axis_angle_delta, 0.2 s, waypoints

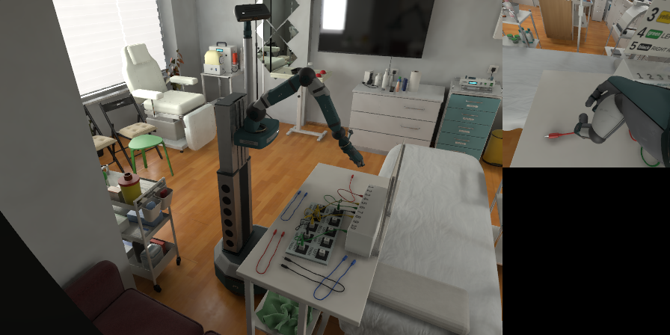R 632 137 987, 4 49 -87, 84 -49 -23, 8, tips 17 30 106, 18 64 108, 6 43 74. Base. Camera 770 -1611 1915, -37 79 -49, 91 41 -3

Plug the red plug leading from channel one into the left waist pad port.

position: -2.0 4.4 -0.6; rotation: -0.36 -0.31 0.88 18.8; thumb: 0.0 0.0 0.0; index: 0.0 0.0 0.0; middle: 0.0 0.0 0.0
base: 0.0 0.0 0.0
